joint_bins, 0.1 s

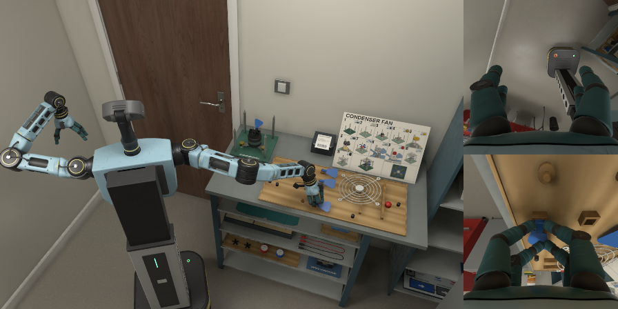R joints 88 132 -113 62 -96 55 146, -75 -812 41, -18 -33 -93, 87 -50 1, 10, tips 19 -15 131, 19 11 130, -19 12 130, -19 -1 128. L joints 127 80 -93 121 -66 115 -44, 339 321 314, 0 0 -100, 0 -100 0, 112, tips 19 66 131, 19 -66 131, -19 -66 131, -19 66 131. Torso joints 734. Base. Camera -1145 -244 1457, 72 -10 -69, -18 -98 -4

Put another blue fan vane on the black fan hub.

127 129 129 129 128 129 128 0 128 129 128 128 127 128 128 127 127 128 129 127 128 128 128 128 128 128 128 255 128 128 128 128 128 128 128 128 128 128 128 128 128 128 128 128
